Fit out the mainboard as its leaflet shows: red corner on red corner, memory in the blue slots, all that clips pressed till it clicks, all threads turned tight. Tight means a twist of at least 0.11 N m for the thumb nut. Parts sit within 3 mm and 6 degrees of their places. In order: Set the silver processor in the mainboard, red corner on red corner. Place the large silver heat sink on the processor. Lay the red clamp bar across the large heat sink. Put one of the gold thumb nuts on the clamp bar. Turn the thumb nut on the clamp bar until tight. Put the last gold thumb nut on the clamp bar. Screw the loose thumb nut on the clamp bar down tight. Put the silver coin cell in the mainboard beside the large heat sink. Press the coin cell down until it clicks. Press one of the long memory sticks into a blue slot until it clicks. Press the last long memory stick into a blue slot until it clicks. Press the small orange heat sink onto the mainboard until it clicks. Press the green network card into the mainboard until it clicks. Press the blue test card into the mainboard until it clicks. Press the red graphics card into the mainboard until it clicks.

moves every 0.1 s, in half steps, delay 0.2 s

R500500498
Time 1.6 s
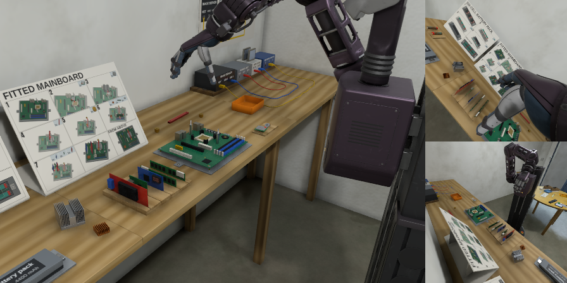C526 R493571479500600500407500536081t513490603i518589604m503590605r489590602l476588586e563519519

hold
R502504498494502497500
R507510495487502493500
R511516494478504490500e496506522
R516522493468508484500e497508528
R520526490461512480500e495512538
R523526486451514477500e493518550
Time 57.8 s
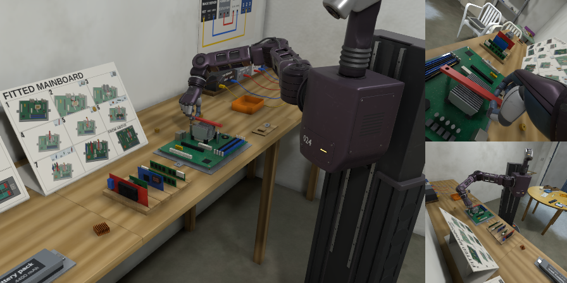C526 R492641583509599494450499413003t515526591i516545592m505537553r491536547l482535543e559581593

hold
hold
R498500500
hold
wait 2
R500500498496508499500
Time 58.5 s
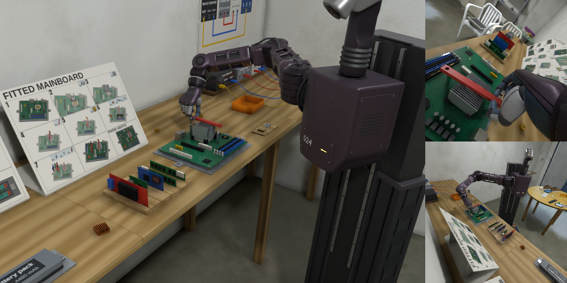C526 R492642583509599494450499413003t515526591i516545592m505537553r491536547l482535543e559581593

R500504498492514499500
R500506498490516500500
R501506496492514500500
hold
hold
R500504498
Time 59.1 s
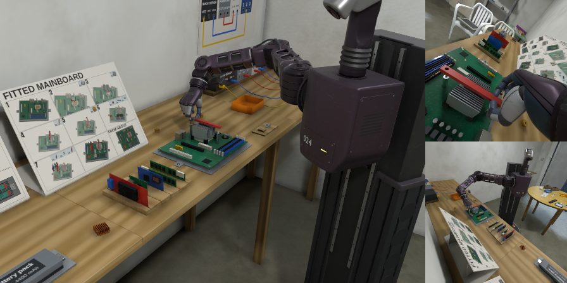C526 R492643583508599487441494419003t515526591i516545592m505537553r491536547l482535543e561582593

R500510498
R500514498
R498516498
R498518498
R501516496
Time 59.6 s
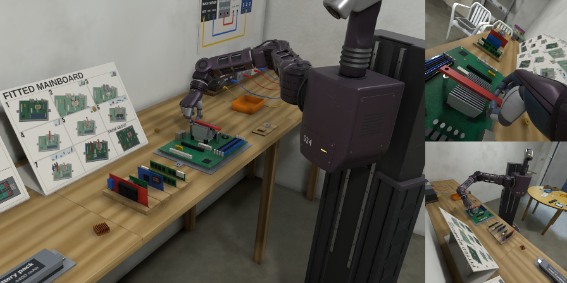C526 R492646583508599487441494419003t515526591i516545592m505537553r491536547l482535543e560583593

R501510496
R500502498
Rt501512494
hold
hold
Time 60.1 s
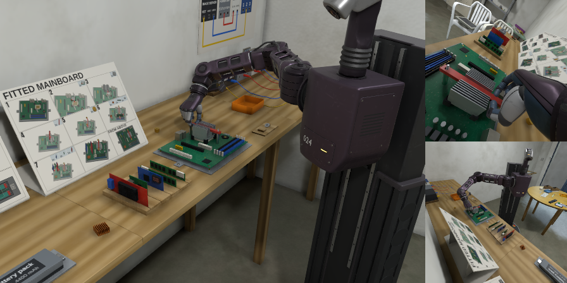C526 R492648583508599487441494419003t515526591i516545592m505537553r491536547l482535543e560584593

Rt500506498i501492495
Rt500501500i500499500
Rt500498500i500502500
Rt500495500i500504500
Rt500493500i499511499m500500502r500500501l500500501
Rt500495500m500500505r500498505l501498502
Rt500502499i499506499r500499504l500498504
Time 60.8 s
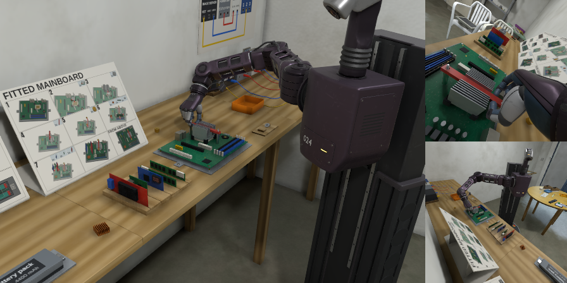C526 R492648583508599487441494419008t514522591i516548593m505537553r491536547l482535543e560584593

Ri499501499m500500505r500498504l500499503
R500488498m500500504r500499504l500500502
R500468498t500502500i500499500m500499504r500499504l500501503
R501446496r500501503
R499428496r500500502l500500501
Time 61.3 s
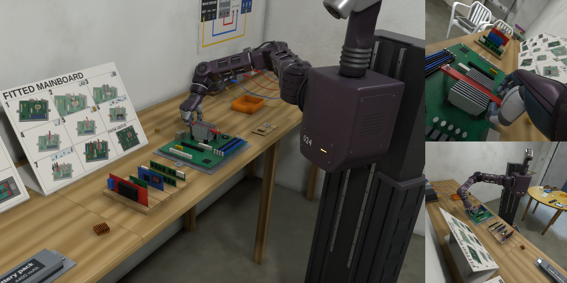C526 R492645583508599487441494419011t514523590i514556591m505537561r492533554l482533547e561583593

R499426496l501500501
R498434498
R500456498e502480498
R500480498l500499501e496486499
Re498498500
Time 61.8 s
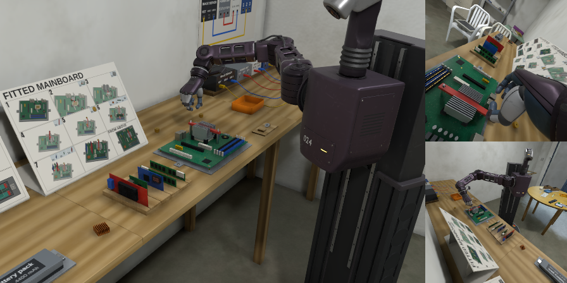C526 R492630583508599487441494419010t514523590i515555592m505536562r492533556l482534549e563578592

hold
hold
hold
Rt500498504i500504505m500500504
Rt500489511i500514512m499502518
Rt501476513i501526512m499520535
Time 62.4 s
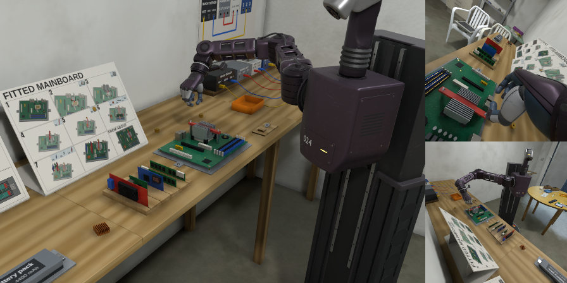C526 R492629583508599487441494419011t514523591i514556593m505536563r492533556l482533550e563577592

Rt500472509i504525507m500547537
Rt499478503i505518501m501545524
Rt498489499i504506500m501534507
Rt498495499i502503500m501516500
hold
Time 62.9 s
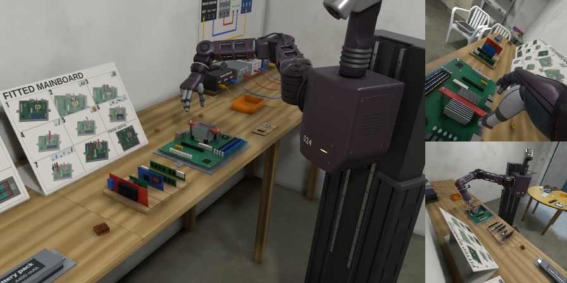C526 R492629583508599487441494419078t514493604i518587605m505579606r492533556l482533550e563577592

hold
R504510542504518501500t500505501i500495501m500494500
R508522585508536501500t500515501i500488500m500488500
R513532614510546502500t500515501m500488500
R514534619510548502500t500512500m500488500
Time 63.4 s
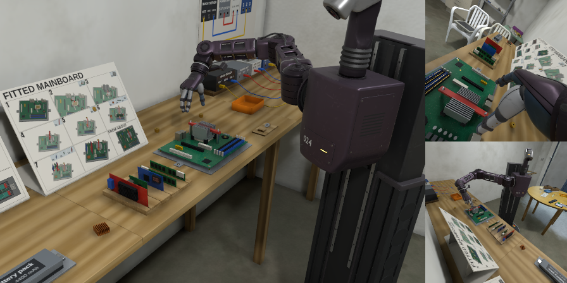C526 R493631591506599489432496427074t513496605i519581607m506584605r492533556l482533550e565578592

R514534623512550502500t500511500i501492499m500488500
R514534623512552502500t500512500i501488500m500488500
R514536621512550500500t500505500i500488500m500490500
R512538612512546500500t500503500i500495500m500495500
R508542587510536502500m500499500
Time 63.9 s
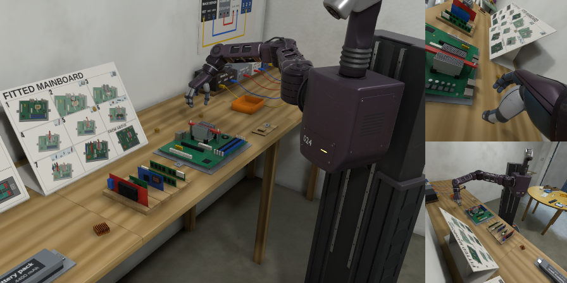C526 R496639620501600494409499458040t513513605i520566605m506567605r492533556l482533550e564583593

R506546556508524501500t501509499i500497500m500496499r500501498l500500499
R501530527506512499500t500503499i500498500m500497499r500500499l501500500
R499510506t501511498i499493499m500493498r500500498l500501499
Rt499498500i500501500m500501500r500500501l500500501
R501498496i500502500m500502501
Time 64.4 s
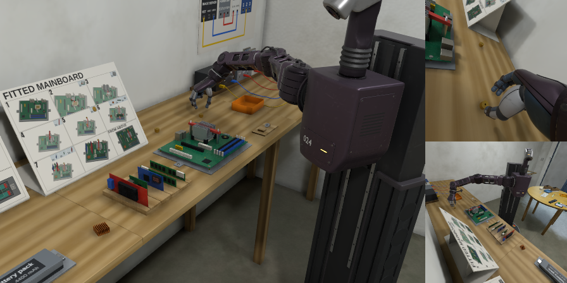C526 R497648637500600499402500480029t513519604i520561605m505561605r492534555l482533550e558589592

Rl500500501
R498510498
R498530500500502502500
R498542500
R498540498
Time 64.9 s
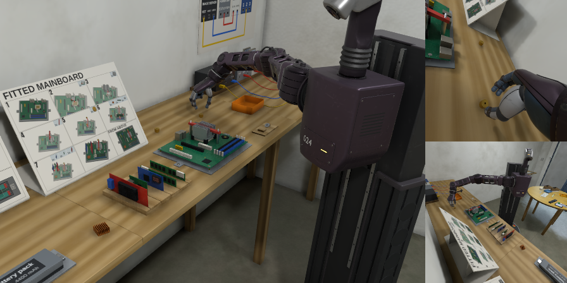C526 R498650637500600500402500480032t512517604i520562605m506561605r492534556l482533550e557591592

R499526496
hold
R501502496
hold
hold
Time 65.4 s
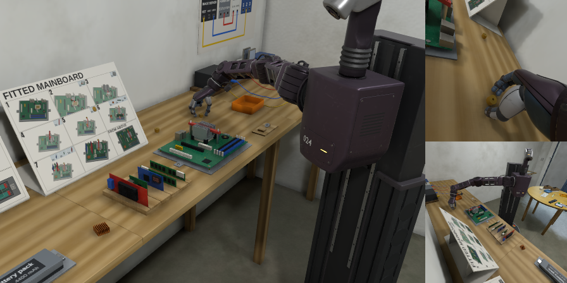C526 R497657637500600500402500481032t512517604i520562605m506561605r492534556l482533550e555595591

hold
hold
hold
R501496494
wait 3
Rt500505500i500496500m500495500
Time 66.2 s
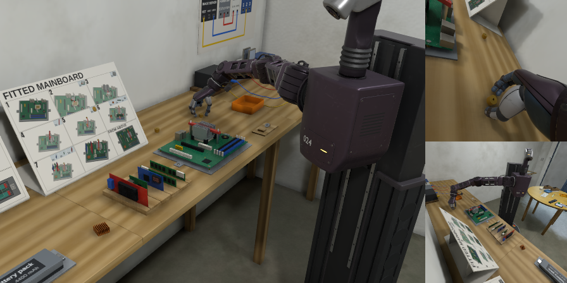C526 R497657637500600500402500481032t512517604i520562605m506561605r492534556l482533550e556595591

hold
Ri500496500m500495500
Rt500503500i500496500m500495500
Rt500503500i500496500m500495500
Rt500503500i500496500m500495500
Rt500503500i500496500m500495500
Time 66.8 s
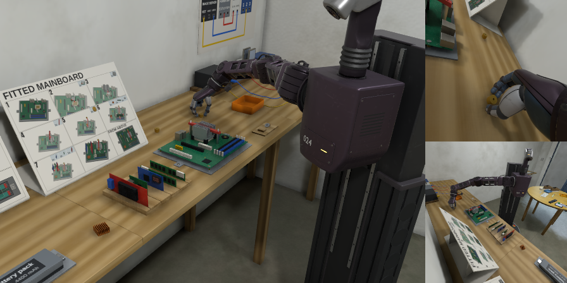C526 R497657637500600500402500481020t512523604i520557605m506555605r492534556l482533550e556595591

Rt500503500i500496500m500495500
Rt500504500i500496500m500499500
Rt500499500i500496500
Rt500504499i500499500m500497499
Rt501512496i499496498m499492497r500500498l501500498
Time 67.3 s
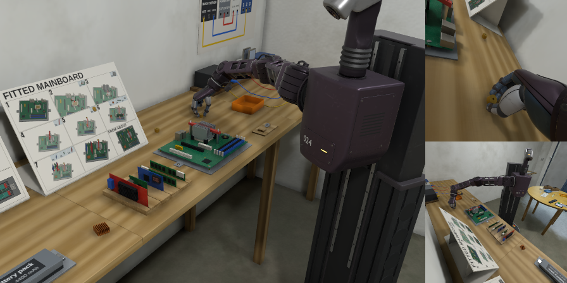C526 R497657637500600500402500481013t513525605i520551605m506550606r492534556l482533550e556595591

Rt501514496i499496498
Rt502515496i499494498m499493497r500500497
R499496496t501514496i499493498l501500498
R499488496t501514495i499492497m500492496r500500498
R499476496r500500498l500500498
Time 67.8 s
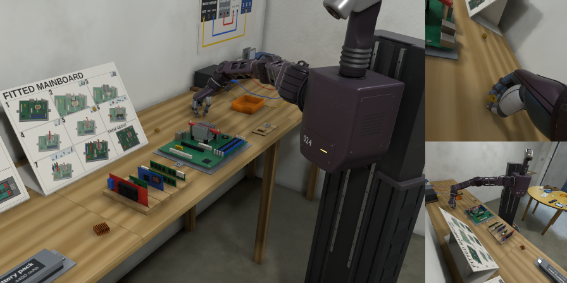C526 R497657637500600500402500481009t513528604i520551605m505548605r492534553l482533548e556595591

R501468496i498492497r500500498l500500498
R501468494
R501478496m500493497r500500498l500500498
hold
hold
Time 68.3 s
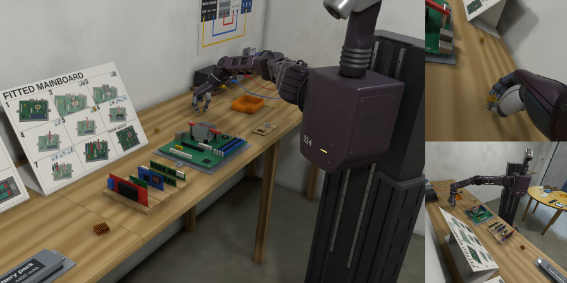C526 R497651637500600500402500481009t513527604i520551605m505548605r492534551l482533546e558591592

Rr500501498l500501499
hold
R497490473502492500500
R490478435502482502500e546482503
R486464402501472504500e558472503
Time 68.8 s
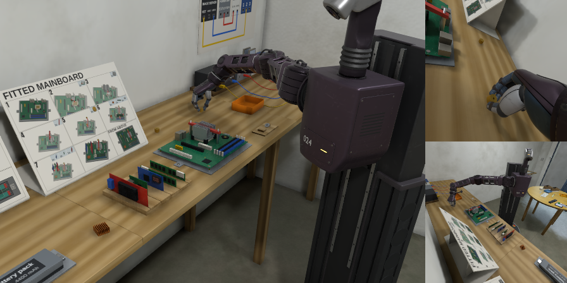C526 R497651636500600500402500479009t513527604i520551605m505548605r492534548l482534544e559590592

R483458387501468504500t501516494i498491497m499492496r500501499l500501499e549472501
R480458380500466502500t501518494i498490497m499491496
R478458378500464502500t501520492i498489496m499490495
R478460378499464504500r499501500
R480462380499466504500
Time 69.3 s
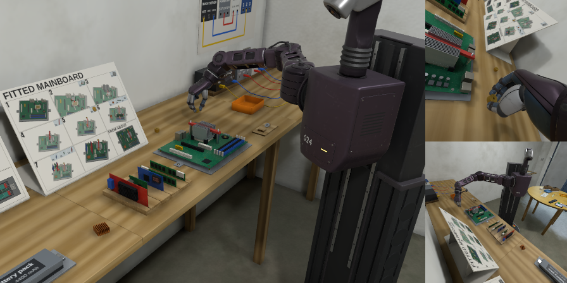C526 R492640606497600501413498451008t512528604i520551605m504547605r492535547l482535543e571583592

R483478395499470504500
R486502422500476502500
R492514454500486502500
R496510479t501513496i499492497m501493496
hold
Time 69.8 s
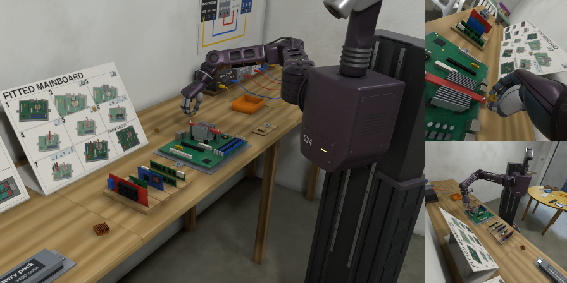C526 R489638586494600501425496434008t512528604i520550605m504547605r491536547l482535543e571580592

hold
Rm500493497
hold
hold
R498500498
